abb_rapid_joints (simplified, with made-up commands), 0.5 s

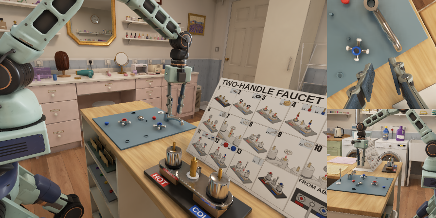R joints 21 37 17 86 -9 59 -76, 576 -85 113, 0 4 -100, 96 -29 -1, 31. Torso joints 324. Base. Camera 90 -685 362, 55 77 -31, 82 -57 3
MoveAbsJ [21.3,37.2,16.8,85.9,-9.2,58.8,-76.4], v10, fine, tool0;
g_MoveTo 30.7;
Set_torso [324.4];
Set_base [0.0,0.0,0.0];

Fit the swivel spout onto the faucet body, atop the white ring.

MoveAbsJ [15.2,44.9,20.3,78.2,-12.8,59.3,-83.1], v200, fine, tool0;
Set_base [0.0,-0.1,0.0];
